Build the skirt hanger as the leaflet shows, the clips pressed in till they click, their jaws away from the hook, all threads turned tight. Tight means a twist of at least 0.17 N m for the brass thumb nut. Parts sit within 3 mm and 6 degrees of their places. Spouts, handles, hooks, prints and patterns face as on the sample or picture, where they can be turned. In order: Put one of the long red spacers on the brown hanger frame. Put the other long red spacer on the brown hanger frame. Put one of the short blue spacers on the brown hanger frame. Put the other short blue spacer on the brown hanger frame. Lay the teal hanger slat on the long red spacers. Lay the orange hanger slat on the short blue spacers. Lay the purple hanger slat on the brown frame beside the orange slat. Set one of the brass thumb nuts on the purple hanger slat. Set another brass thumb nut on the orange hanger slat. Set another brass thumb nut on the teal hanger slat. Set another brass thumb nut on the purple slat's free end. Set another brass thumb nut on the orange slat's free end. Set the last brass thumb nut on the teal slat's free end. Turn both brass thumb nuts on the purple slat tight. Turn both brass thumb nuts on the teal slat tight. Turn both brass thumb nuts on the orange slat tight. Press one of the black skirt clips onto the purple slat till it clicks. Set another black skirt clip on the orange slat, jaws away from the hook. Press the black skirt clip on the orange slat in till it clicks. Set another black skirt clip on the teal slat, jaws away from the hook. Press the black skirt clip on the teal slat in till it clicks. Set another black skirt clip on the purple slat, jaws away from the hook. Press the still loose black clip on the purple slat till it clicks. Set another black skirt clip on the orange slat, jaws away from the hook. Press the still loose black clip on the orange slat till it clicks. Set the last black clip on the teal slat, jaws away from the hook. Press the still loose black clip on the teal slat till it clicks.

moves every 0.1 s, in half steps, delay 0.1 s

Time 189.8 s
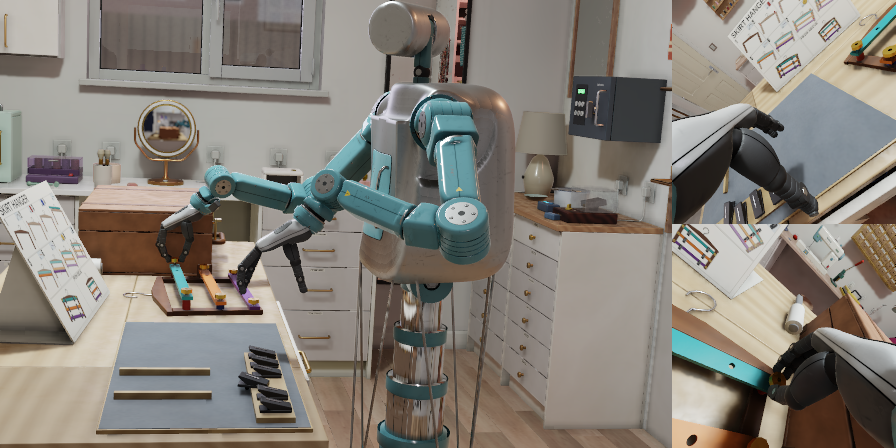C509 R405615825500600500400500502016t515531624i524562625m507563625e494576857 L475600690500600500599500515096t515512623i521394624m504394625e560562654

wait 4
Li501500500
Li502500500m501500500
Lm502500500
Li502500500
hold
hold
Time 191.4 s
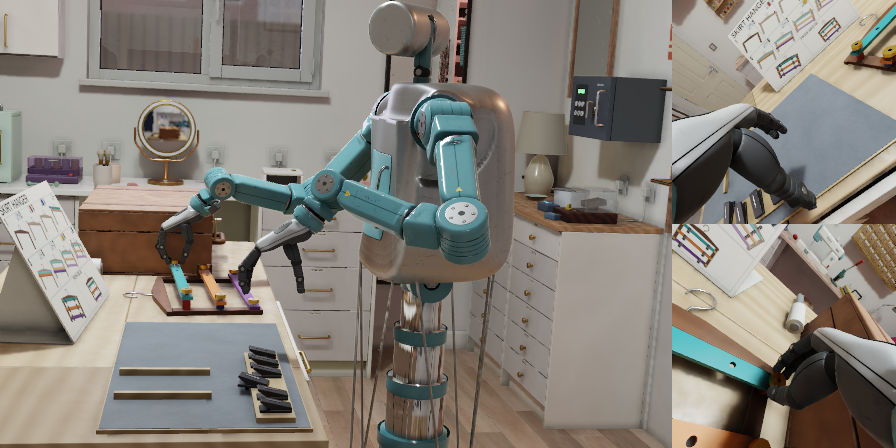C509 R405616825500600500400500502018t515530624i524562625m507564625e494577857 L475600690500600500599500515091t515507624i524403626m506399625e560562654

R502490499t500498500i500503500m500502500 L499500503t500488500i500512500m500512500
R500478500t500498500i500503500m500503500 L498500507500502500500t500488500i500513500m500512500
R501460502500498500500t500494500i500507500m500506499 L499500513500504500500t500487500i500512500m500512500
R505450502500494500500m500505500 L496502518500506500500t500489500i500507500m500512500
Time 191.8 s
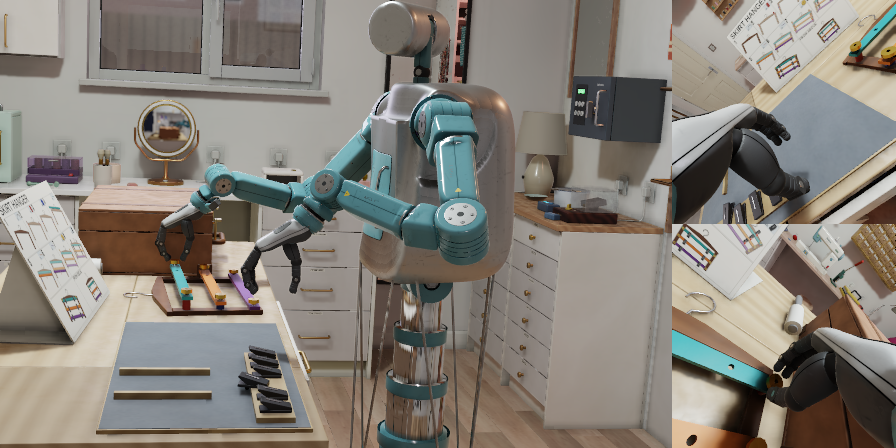C509 R405613825500600500400500502024t515528624i524566625m507567625e494576857 L475600691500600500599500514057t515491624i524421625m506416625e559563654

R510456503500486500500i500504500 L493502526500508500500t500490500i500505500m500510500
R516470503500476500500t500498500 L493504533500510500500t500498500i500504500m500505500
R521484505500468500500 L491504540500512500500t500497500m500503500
R526494507500462500500 L490504547500514500500t500501500i500501500m500501500
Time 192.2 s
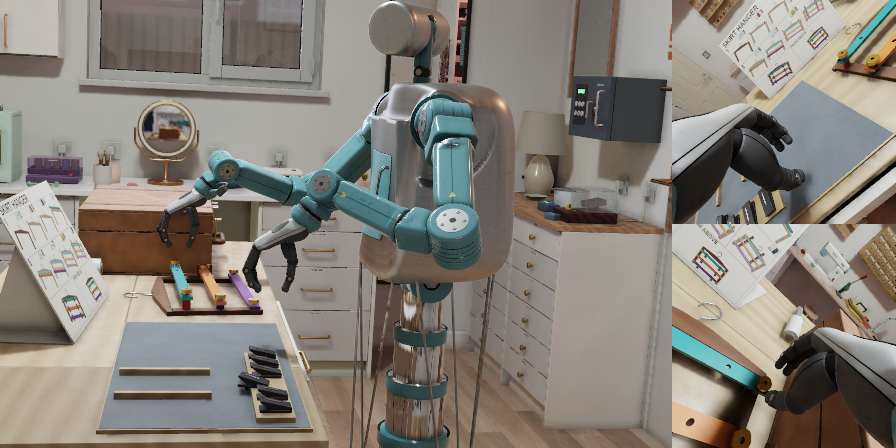C509 R407605826500600500401500489033t515523624i524571625m507572625e493574861 L473600697500600500600500508038t515481624i524428625m506427625e557565656

R528500507500460500500 L488504554500516500500t500492499i499504499m500505499
R528502507500460500500 L486504559500518500500t500498500i500501500m501501500
R528502507499460498500 L486506561500520500500t500494499i500503499m500503499
R527502509499460498500 L486506561500520500500t500501500i500498500m500498500
